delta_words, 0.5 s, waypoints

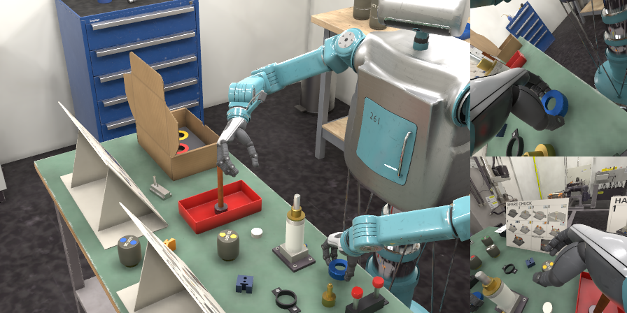R 15 821 1266, 43 65 -63, -83 0 -56, 50, tips 15 14 124, 21 79 125, 4 79 125. L 253 1009 1082, 0 100 0, 41 0 -91, 50, tips 15 -14 124, 21 -80 125, 4 -79 125. Base. Camera 1049, -1 53 85, 100 1 0

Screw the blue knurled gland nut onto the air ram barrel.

R right 0 open 1t500500500i500500500 L left 1 up 115 close 14t501492499i499506500m500502500 B500500500
